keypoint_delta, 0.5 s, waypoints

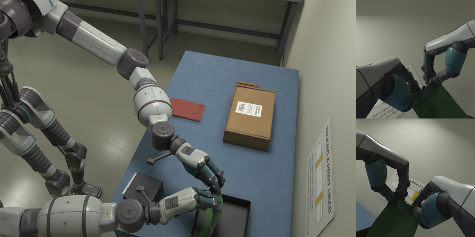R 98 894 442, 79 61 9, 61 -79 8, 0, tips 25 67 145, 31 82 158, 5 70 156. L 116 890 515, 60 62 -51, -48 79 40, 0, tips 23 -57 149, 31 -74 156, 6 -70 155. Base. Camera 1939, 0 74 68, 100 0 0

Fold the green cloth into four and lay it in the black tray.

R522524494500499500500499500t503515491i500486497m500498499 L521523494500499499500499499t502491496i499506498m500502499 B500500500
